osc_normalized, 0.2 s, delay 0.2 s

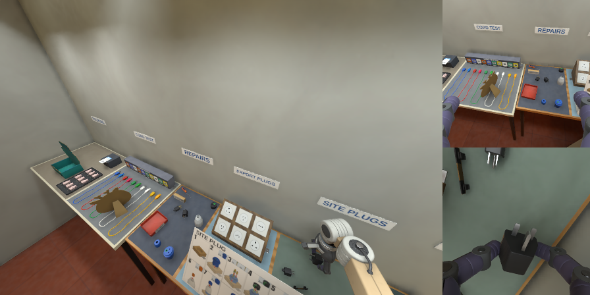R 323 -436 77, 0 -10 -100, 98 -18 2, 33, tips 0 -24 145, 0 25 146. L 264 534 554, 80 -33 -50, -38 -92 0, 126, tips 0 75 146, 0 -74 147. Base. Camera 102 -8 805, 84 -9 -54, -11 -99 0

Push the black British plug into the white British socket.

[0.082, 0.060, -0.058, -0.103, 0.087, -0.373, 0.71, 0.000, 0.000, 0.000, 0.000, 0.000, 0.000, 0.000, 0.000, 0.000, 0.000, 0.000, 0.000, -1.00, 0.000, 0.000, 0.000, 0.000, 0.000, 0.000, 0.000, 0.000, 0.000]
